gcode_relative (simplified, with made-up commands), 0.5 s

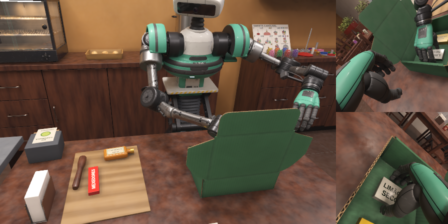R 528 49 776, -1 1 -100, 1 100 1, 64, tips 15 7 125, 21 86 125, 4 86 126, -13 86 122, -28 88 109. L 529 244 944, 18 -18 -97, -68 69 -25, 42, tips 15 -18 125, 21 -75 125, 4 -75 125, -13 -75 122, -28 -78 109. Base. Camera 1144 -342 1331, -88 17 -44, 18 98 2

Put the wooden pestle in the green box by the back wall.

T1 G91 G1 X0.4 Y-0.8 Z61.7 A0.0 B0.0 C-0.2 S63.8
T1 M100 (thumb) -0.1 1.3 0.0
T2 G91 G1 X0.0 Y0.0 Z0.0 A0.0 B0.0 C0.0 S42.0
